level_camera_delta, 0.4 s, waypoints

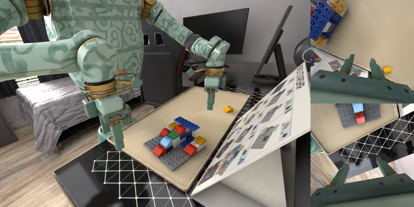R -132 235 325, -1 100 1, 60 1 -80, 80. L 207 272 553, 0 100 0, 42 -1 91, 47. Base. Camera 372, -3 42 91, 100 7 0

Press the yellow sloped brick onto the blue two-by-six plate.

R500500500 L611531586500447500500 B500500500
